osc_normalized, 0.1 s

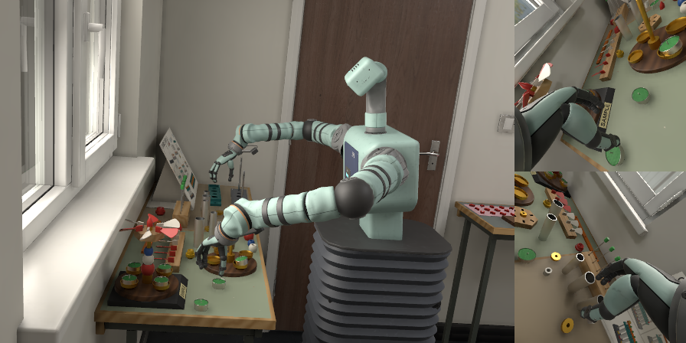R 501 -384 163, 0 -1 -100, 91 43 -1, 51, tips 13 8 105, 20 71 106, 6 71 105. L 520 300 93, -1 -1 -100, -74 67 0, 51, tips 13 -8 105, 20 -71 105, 5 -72 105. Base. Camera 532 1634 689, -8 -97 -23, -99 6 9

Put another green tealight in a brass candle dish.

[0.000, 0.000, 0.000, 0.000, 0.000, 0.000, -0.27, 0.000, 0.000, 0.000, 0.000, 0.000, 0.000, 0.000, 0.000, 0.000, 0.042, 0.082, -0.066, 0.002, -0.006, -0.015, -0.29, 0.000, 0.000, 0.000, 0.000, 0.000, 0.000, 0.000, 0.000, 0.000, 0.000, 0.000, 0.000]
